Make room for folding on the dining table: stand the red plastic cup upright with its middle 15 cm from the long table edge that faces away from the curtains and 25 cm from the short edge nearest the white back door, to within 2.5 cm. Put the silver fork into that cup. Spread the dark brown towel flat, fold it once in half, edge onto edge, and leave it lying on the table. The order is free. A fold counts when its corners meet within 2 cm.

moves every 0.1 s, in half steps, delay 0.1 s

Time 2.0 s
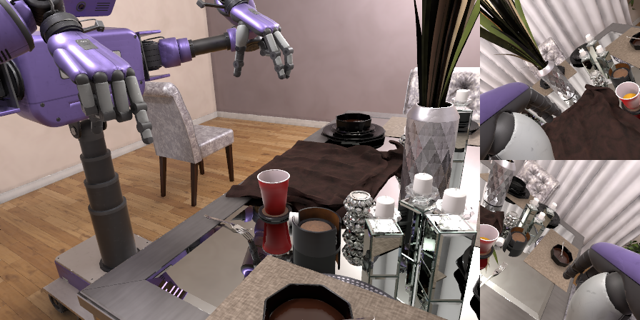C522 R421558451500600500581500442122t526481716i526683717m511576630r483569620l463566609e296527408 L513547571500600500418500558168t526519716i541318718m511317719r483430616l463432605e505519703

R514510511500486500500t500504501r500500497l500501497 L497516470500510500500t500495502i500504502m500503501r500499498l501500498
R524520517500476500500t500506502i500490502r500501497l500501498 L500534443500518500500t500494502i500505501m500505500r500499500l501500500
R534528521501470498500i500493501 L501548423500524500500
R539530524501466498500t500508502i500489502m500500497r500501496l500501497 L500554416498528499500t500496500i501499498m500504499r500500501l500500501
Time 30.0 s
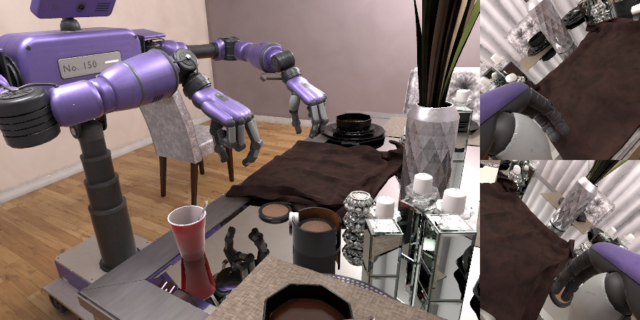C522 R487610517499600499592501460059t526539718i541624719m511625719r483570616l462569604e369544444 L564624628500600500432500573058t526461718i541376719m511376719r483430615l463432604e477537759

R509556505e502540508
R507554507e502536508
R509548505e500534507
R504536505
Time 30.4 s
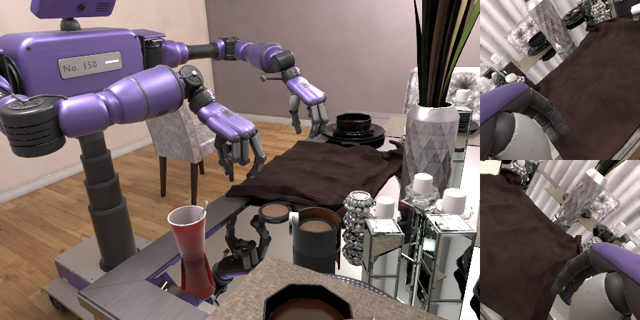C522 R490622518499600499592501461059t526539718i541624719m511625719r483570616l462569604e370550446 L564624628500600500432500573058t526461718i541376719m511376719r483430615l463432604e477537759

hold
R497500501
hold
hold
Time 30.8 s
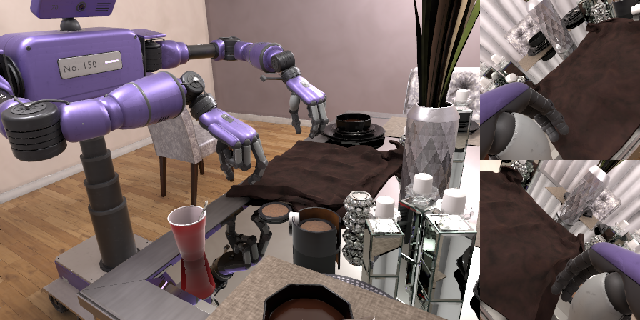C522 R490624518500600500592500460059t526539718i541624719m511625719r483570616l462569604e370551446 L564624628500600500432500573058t526461718i541376719m511376719r483430615l463432604e477537759

hold
hold
hold
hold
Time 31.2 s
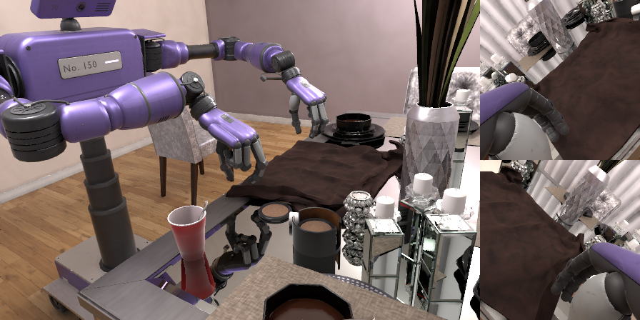C522 R490624518500600500592500460059t526539718i541624719m511625719r483570616l462569604e370551446 L564624628500600500432499573058t526461718i541376719m511376719r483430615l463432604e477537759

R502518501 L495516497
R504538500 L493536493
R504548500 L494546491
R503540499501500498500 L497540493499500497500
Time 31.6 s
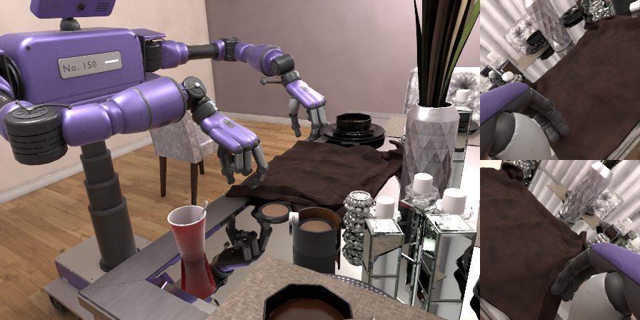C522 R491631518499600500592501460059t526539718i541624719m511625719r483570616l462569604e370555447 L563631626499600501432499573058t526461718i541376719m511376719r483430615l463432604e478539757

R500530500 L497530498
R497524501e496518502 L496524500
R497516501 L497514501
Ri501500500
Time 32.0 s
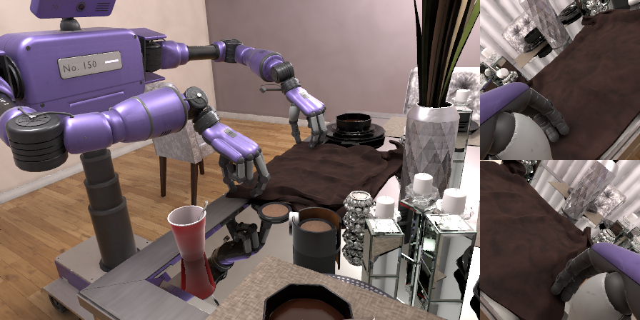C522 R492636518500600500592500461058t526539718i541624719m511624719r483570616l462569604e369558447 L563636626500600500432500573058t526461718i541376719m511377719r483430615l463432604e479540757

R496502502
hold
L499502502m500499501
Rm501500501 L499502502
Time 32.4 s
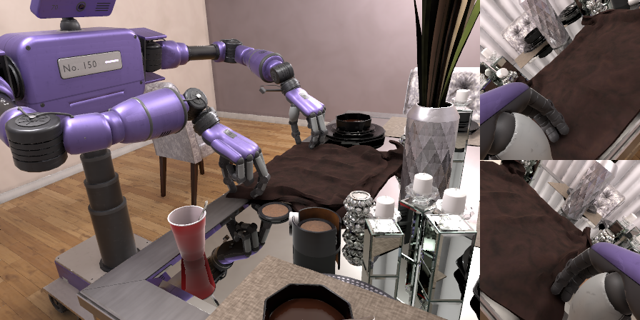C522 R491636518500600500592500460058t526539718i542624719m511624719r483570616l462569604e369558447 L563636626501600500432500573058t526461718i541376719m511377719r483430615l463432604e479540757

Rt500501500
L497504501t500500501m500498501
Rt500504500i500496500m500496500 L497504501t500496500i500504500m500503500
R501502503t500505499i499498500m499497499r500500499 L500504500t500494499i500503499
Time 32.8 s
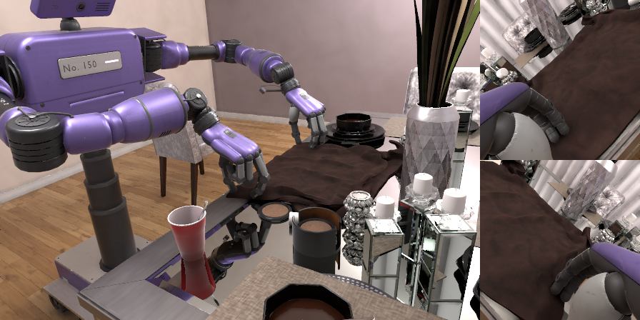C522 R491636518500600500592500460056t526541718i542623719m512623719r483570616l462569604e369558447 L563636626501600500432501573056t526460718i541377719m511377719r483430615l463432604e479540757

R504502500t501516497i499492499m499492498r500501495l501501496 L501504498t501484497i499508499m500508498r500499496l500499496
R503502499t502525494i498488497m499488496r500500495 L502504497t502475494i499512497m500512496r500500495l501499495
R503502499t502524494i499488497m500488496r500500495l501501496 L502504497t502476494i499512498m499512497r500500495l501499496
R503500499t501516496i499490498m500491498r500500495l501501496 L504502498t501484496i499509498m499509498r500500495l501499496
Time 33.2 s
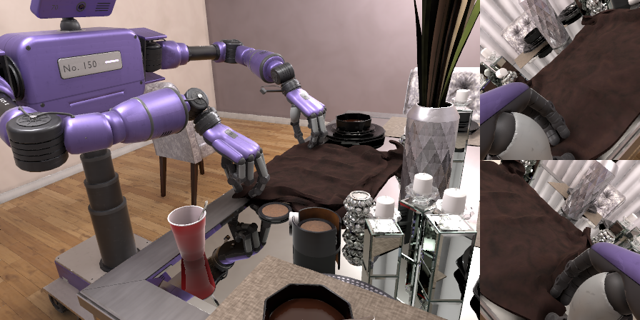C522 R492637517500600500592500460024t528562713i540613717m510611716r483570611l463570600e369558447 L563637625501600500432500573024t528439713i540389717m511388716r483430611l463431600e479540756

R506500499i500493499m500494499r500501495l501501496 L504502498t500491498i499507499m500507499r500499495l501499496
R506500499t500506500i500494500m500495500r500501495l501501496 L504502498t500493498i500506499m500506499r500499495l501499496
R503502499t500506499i500494499m500494499r499501495l500501496 L504502498t500492498i500506499m500506499r499499495l500499496
R503502499t500508498i499494499m500493499r499501495l500501496 L502502497t500491498i500506499m500506499r499499495l500499496
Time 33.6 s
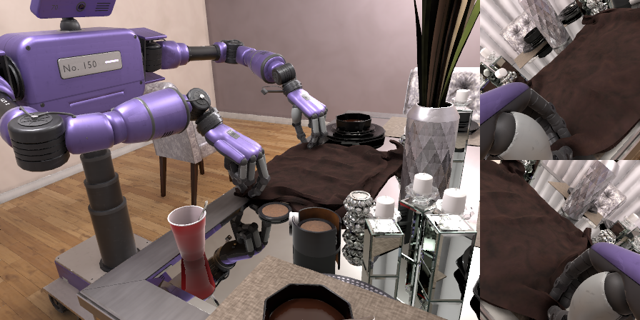C522 R494637517500600500592500461008t529570712i540604717m511605716r483571604l463571594e370558448 L565637624500600500432500573008t529431712i540396716m510396715r483429604l463429594e480541755

R504502498t500510497i499493499m500492498r499501495l500501496 L502504497i499506499m500506500r499499495l500499496
R504502498m500492498r500502497l500501497 L502504497t500489497i499507499m500506499r500498497l500499497
R504502498t500511497i500493499m500492498r500502498l500501498 L502504497i499508499m500506499r500498498l500499498
R504504498t500512496m499491497r500503498 L503506495t500487496m500506498r500497498
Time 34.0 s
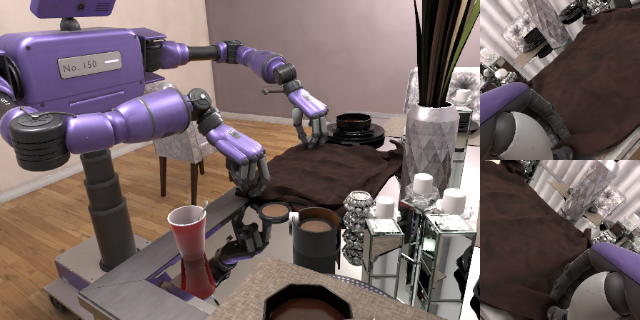C522 R495637516500600500592500461007t529570713i540602717m511603717r483573599l462573590e370558448 L565637623501600500432500573006t529431713i540398717m510399716r483427599l462427590e481541754

R505504496t500513496i499493498 L503504495t500486496i499508498m500507499
R505504496t500514496i499493498m499491497r499502499 L504504498i499508497m500507498r499498499
R505502496i499493498 L504506498t500485495i499509497m500507498
R504502498t500515495i499492498m500491497 L505506496t500484495m499508497
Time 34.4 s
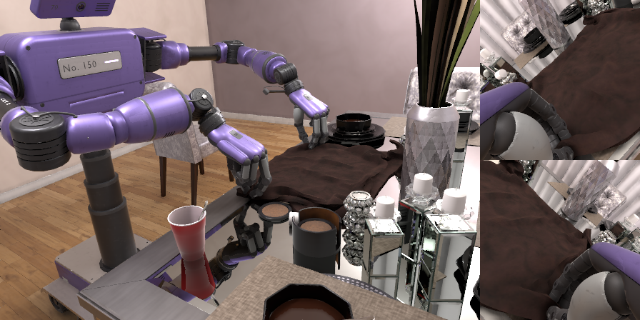C522 R496637516500600500592500461005t529570714i541601717m510602717r482575598l461573589e371558449 L566637622501600500432500573005t529431714i540399718m511400716r482425598l461427589e482541753

R506504499m500490497 L503506495
R507504497t499516495 L502506497
Ri499491497m500490496 L502504497i499510497
R503504499t499517495 Lt500484494
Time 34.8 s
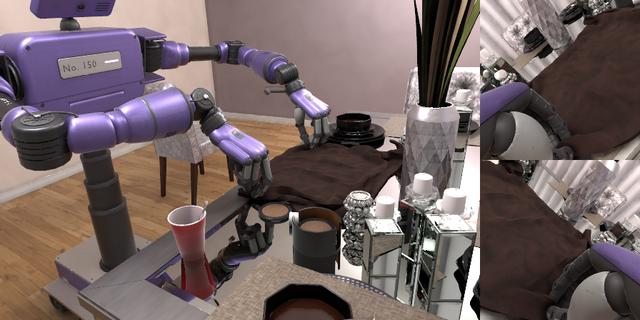C522 R498637515500600500592500461004t530570714i541600718m510600718r482575598l461573589e371558449 L567637621501600500432500573005t529431714i540399718m510400716r482425598l461427589e483542752

R501504498t499517494 L500506500m500508497
Ri498490497m499489495 Lt500483494
Rt499517494
Lm500508497
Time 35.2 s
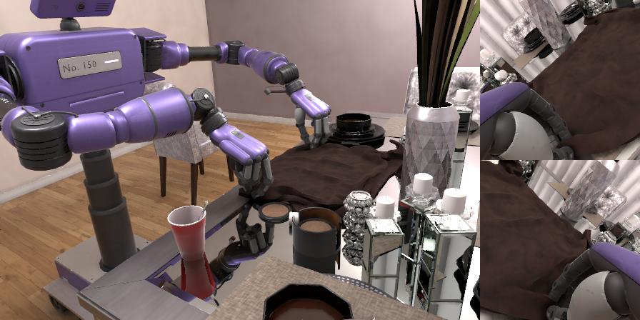C522 R498637515500600500592500461003t530570715i541600718m510600718r482575598l461573589e371558449 L568637621501600500432500573004t529431714i541399718m510401717r482425598l461427589e483542751

Rt499518494m500490496
R501500498 L500502500i499510497
R509482494i498490497 L507486493
R518462486t499518494i498489497m500491496 L517464487
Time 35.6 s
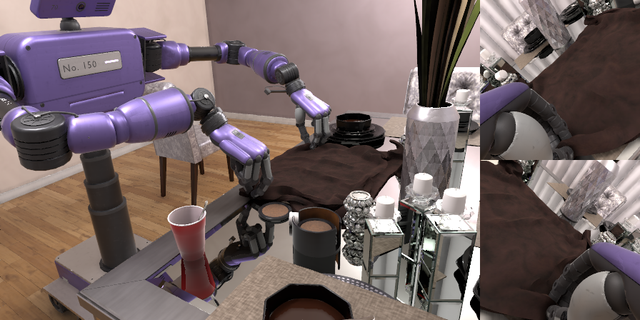C522 R499636515500600500592500461001t530571715i541600718m510597717r482575598l461573589e371558449 L569636620501600500432500573004t530431715i541400718m511401717r482425598l461427589e483542751

R526442481 L525444483t500482494i498510497m499509497
R527430479t499519493i498488496m499491496e517466511 L527432479
R529430480i498487496m499490496e517464511 L528428477t500481494
R529434480 L529434480i498511496m500509496
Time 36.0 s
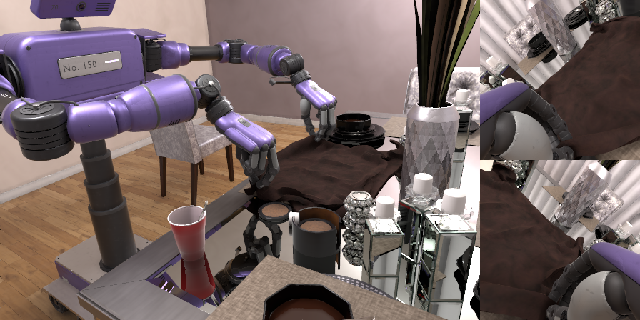C522 R504624510499600500592501461001t530571715i541600719m510597718r482575598l461573589e373552449 L574625616500600500432500573004t529431715i541401718m510402717r482425598l461427589e486540748

R522448483 L522448483t500480493
R515460488t499520493 L517460487
R506476494 L507476493
R501490498m500490495
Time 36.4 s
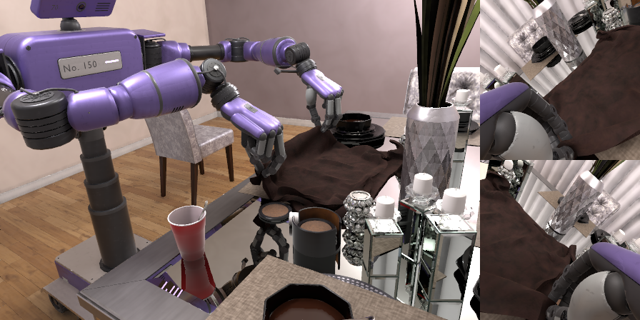C522 R509614507499600501592501461001t530571715i541599719m510596718r482575598l461573589e375546451 L579615612500600500432500573003t530431715i541400718m511402717r482425598l461427589e489539743

Rt499521492i498487495
hold
Rm499489495
hold
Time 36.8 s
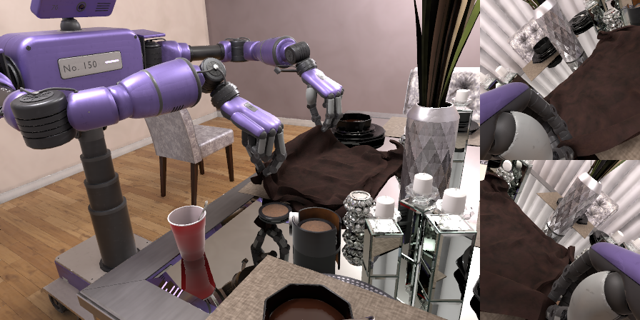C522 R509614507500600500592500461000t530571715i541599719m511596718r482575598l461573589e375545450 L579614612500600500432500573003t530431715i541400718m511402717r482425598l461427589e489539742

L499498502
hold
hold
hold
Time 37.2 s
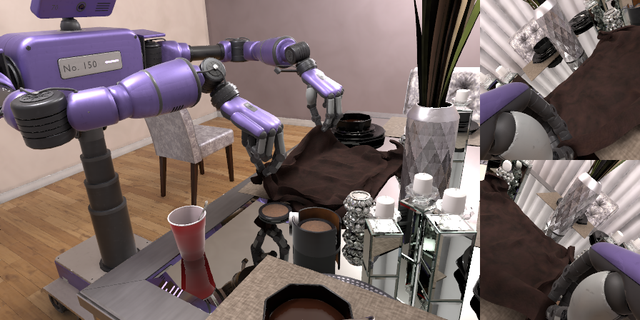C522 R509614507500600500592500461000t530571715i541599719m511596718r482575598l461573589e375545450 L579614613500600500432500573003t530431715i541400718m511402717r482425598l461427589e489539742

hold
hold
hold
hold
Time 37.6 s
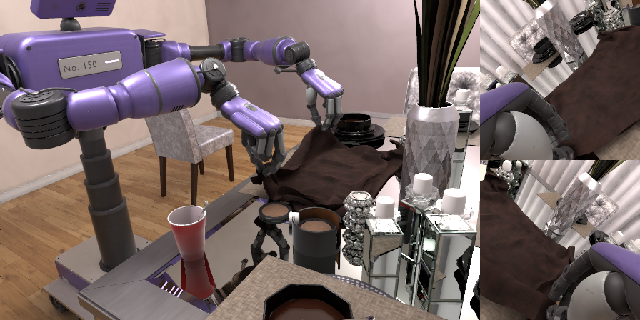C522 R509614507500600500592500461000t530571715i541599719m511596718r482575598l461573589e375545450 L579614612500600500432500573003t530431715i541400718m511402717r482425598l461427589e489539742

hold
hold
hold
hold
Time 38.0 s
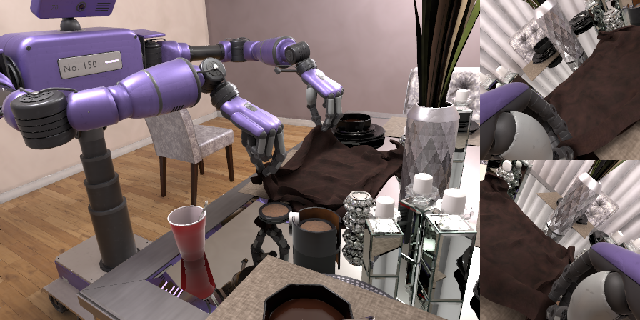C522 R509614507500600500592500461000t530571715i541599719m511596718r482575598l461573589e375545450 L579614612500600500432500573003t530431715i541400718m511402717r482425598l461427589e489539742

hold
hold
hold
hold
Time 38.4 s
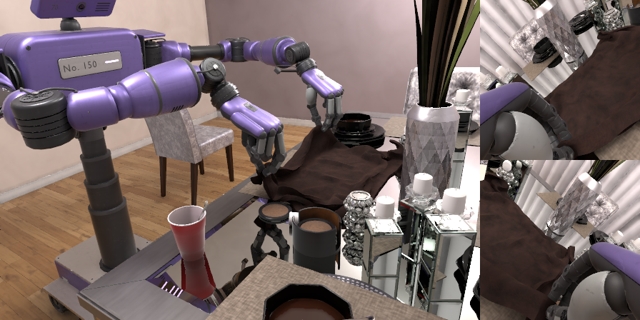C522 R509614507500600500592500461000t530571715i541599719m511596718r482575598l461573589e375545450 L579614612500600500432500573003t530431715i541400718m511402717r482425598l461427589e489539742

hold
R506476494498500499500 L507474493498500499500
R514452485498500496500 L518450483e525494456
R519426477498500496500 L527424475498500496500e529488450
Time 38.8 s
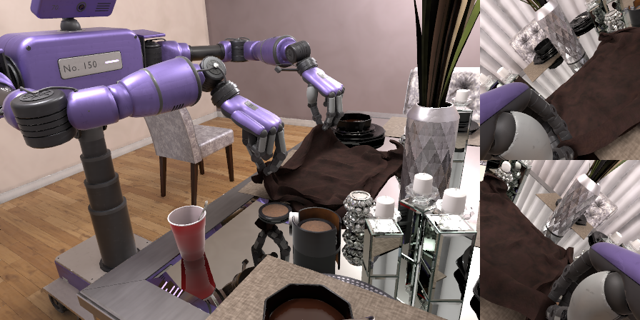C522 R511611506501600499592499461000t530571715i541599719m511596718r482575598l461573589e375545450 L580611611501600499432501573003t530431715i541400718m511402717r482425598l461427589e489539742

R521416473498500496500 L531414470497500493500e534484441
R523412474496500495500e511460509 L533410469
R523408474497500493500 L533404469497500493500
R517400476 L524396473
